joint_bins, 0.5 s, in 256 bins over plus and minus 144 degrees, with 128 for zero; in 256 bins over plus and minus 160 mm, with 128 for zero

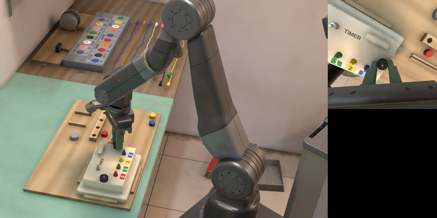R joints -13 33 103 0 44 129, 472 25 83, 0 0 -100, 90 -44 0, 23. Torso joints 452. Base. Camera -423 990 1107, 50 -66 -56, -76 -64 8

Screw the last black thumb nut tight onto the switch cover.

128 128 128 128 128 128 77 128 128 128 128
